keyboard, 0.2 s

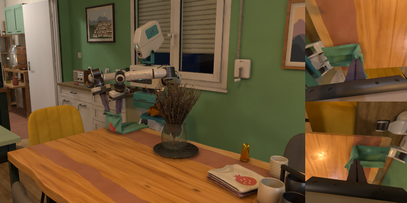R -310 432 1857, 29 95 -12, 73 -14 67, 3. L -223 432 1763, -9 95 30, -73 14 -67, 3. Base. Camera 1342, 0 20 98, 100 0 0

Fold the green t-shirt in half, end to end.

R> z2 L> z2 B -6 0 0.0
